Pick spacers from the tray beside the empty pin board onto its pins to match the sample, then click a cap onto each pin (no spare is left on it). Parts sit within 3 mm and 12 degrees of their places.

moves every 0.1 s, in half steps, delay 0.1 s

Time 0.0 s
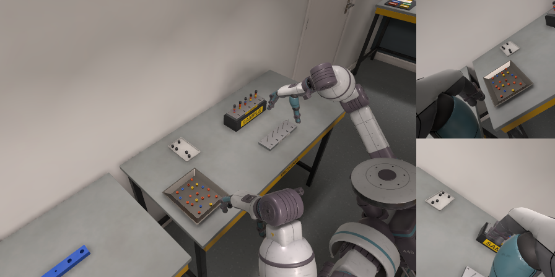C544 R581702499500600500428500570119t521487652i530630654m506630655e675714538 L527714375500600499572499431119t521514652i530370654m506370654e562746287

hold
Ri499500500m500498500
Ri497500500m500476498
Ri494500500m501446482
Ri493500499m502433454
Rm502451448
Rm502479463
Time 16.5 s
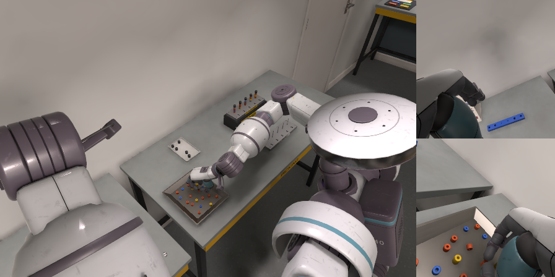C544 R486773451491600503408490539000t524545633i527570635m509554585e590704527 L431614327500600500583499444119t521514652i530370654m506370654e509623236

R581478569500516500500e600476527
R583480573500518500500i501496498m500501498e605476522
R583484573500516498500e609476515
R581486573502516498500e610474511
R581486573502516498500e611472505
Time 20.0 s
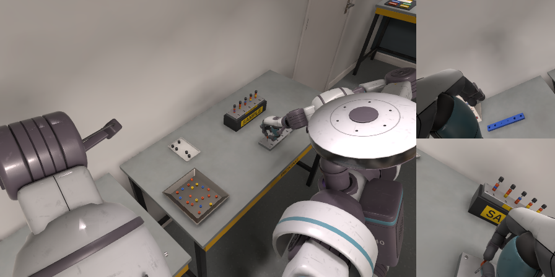C544 R576769530494600508446490583000t524545633i527570636m509555581e702674508 L432614327500600500583499444119t521514652i530370654m506370654e509623236

R500528500
R500516500
R500506500
hold
hold
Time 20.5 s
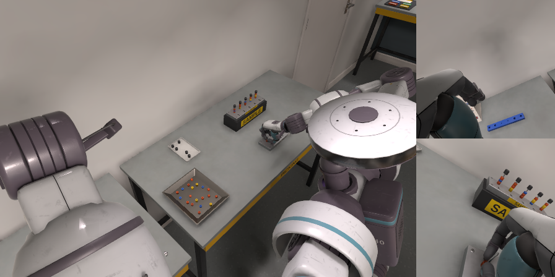C544 R576775531494600508446490583000t524545633i527570636m509555581e699675510 L432614327500600500583499444119t521514652i530370654m506370654e509623236

Rt501503499i500497498
Rt500501500i500499500
Rt500499500i500501500
hold
Rt500498500i500502500
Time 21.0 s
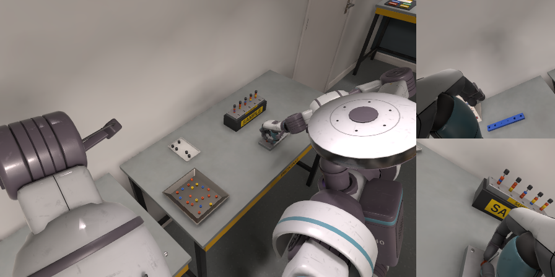C544 R576775531494600508446490583000t524544633i527570636m509555581e699675510 L432614327500600500583499444119t521514652i530370654m506370654e509623236

Rt500496500i499505500m500499504
Rt500497500m500500507
Rt500499500m500500508
Rm500500507
Rm500500503
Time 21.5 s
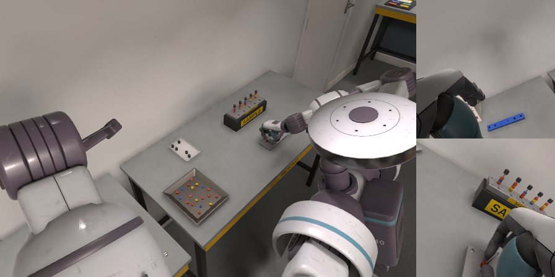C544 R576775531494600508446490583004t523541633i526575636m509555588e699675510 L432614327500600500583499444119t521514652i530370654m506370654e509623236

R500496500m500500503
R500484500t501500500
R500468500
R502454500
R498450496
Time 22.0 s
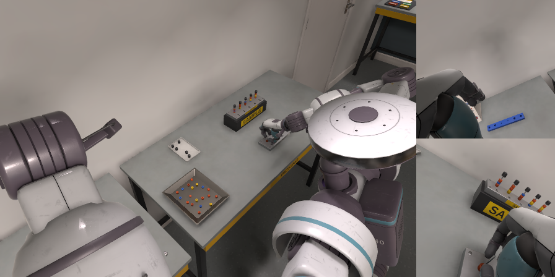C544 R576772531494600508446490583003t524541633i526576636m509554592e701674509 L431614327500600500583499444119t521514652i530370654m506370654e509623236

R484460486
R467474474
R445488456500502500500
R427496440500504500500
R420502433500506500500
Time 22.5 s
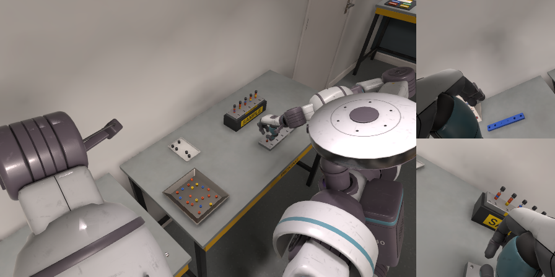C544 R569762525494599508446490584003t524541633i526576636m509554593e697675511 L432613327500600500583500444119t521514652i530370654m506370654e509623236

R417504429500506500500
R417506429500506498500e371542564
R417508429500504498500e362538557
R415508431500504500500e358536547
R417512431500504500500e353538535
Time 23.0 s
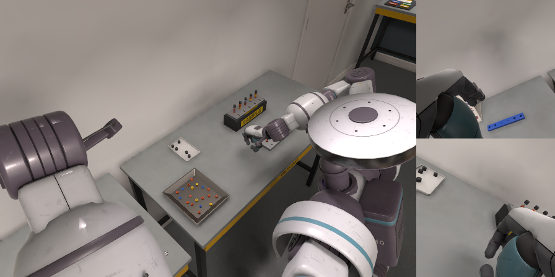C544 R547763506494600508451490586003t524541633i526576636m509554593e666685528 L432614327500600499583499444119t521514652i530370654m506370654e509623236

R419512429500506498500e350538528
R417512431e349540514
R417512431500504500500e355540503
R419514429500506500500e356540493
R419512431e359536482
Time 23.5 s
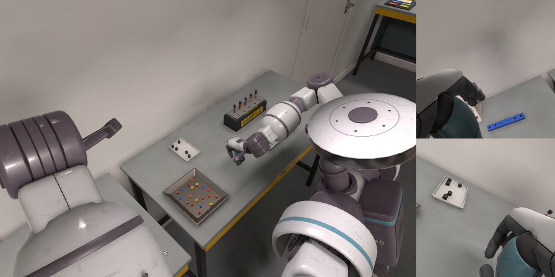C544 R525767487495600508455491589003t524541633i526576636m509554593e626696534 L431614327500600499583499444119t521514652i530370654m506370654e509623236

R417514431500504500500e366536475
R417514431500504500500e371538467
R419514431500504500500e378536460
R424516434500504500500e390532457
R430516440500504502500e404528455
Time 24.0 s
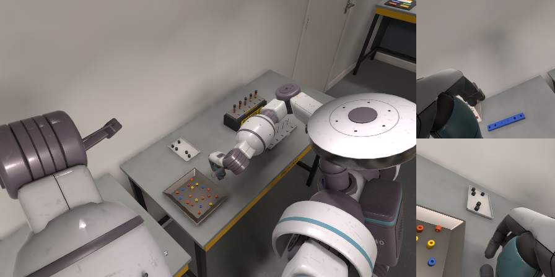C544 R503770468496600508459491591003t524541633i526576636m509554593e591706527 L431614327500600499583499444119t521514652i530370654m506370654e509623236

R448516454e431520464
R466512472
R484506488500500500500
hold
hold
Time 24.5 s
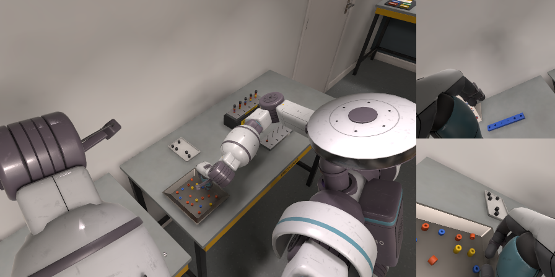C544 R491774458496600508461491591003t524541633i526576636m509554593e574710519 L431614327500600499583499444119t521514652i530370654m506370654e509623236

R500500500
R498502500
R494514499
R492526497
R494530497
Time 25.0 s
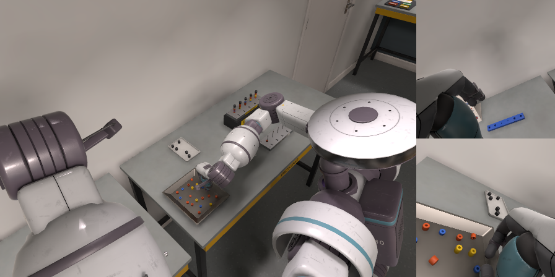C544 R490775458496600508461491591003t524541633i526576636m509554593e574711518 L432614327500600500583499444119t521514652i530370654m506370654e509623236

R498524498
R500512500
hold
R500500500
hold
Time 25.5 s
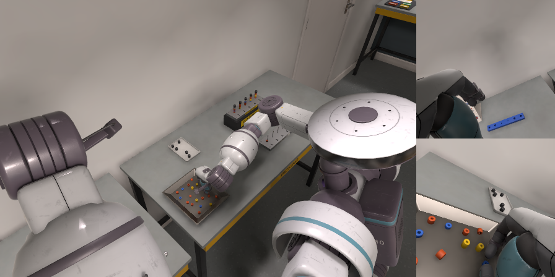C544 R489780457496600508461491591003t524541633i526576636m509554593e574714517 L432614327500600500583499444119t521514652i530370654m506370654e509623236

Rt500502500i501498500
Rt500505500i501495500
Ri501495500
Rt500504500i500495500
Rt500503500
Rt500500499i500498499
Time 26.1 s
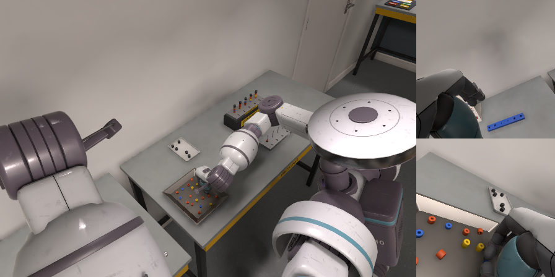C544 R489780457496600508461491591000t524545634i527571636m509554593e574714517 L432614327500600500583499444119t521514652i530370654m506370654e509623236

Rt501502497i501496497m500500496
hold
R500498500t501504498i501496498m500500496
R500492500t500504499i500497499m500500496
R502482502t500503499m500500496e498486504
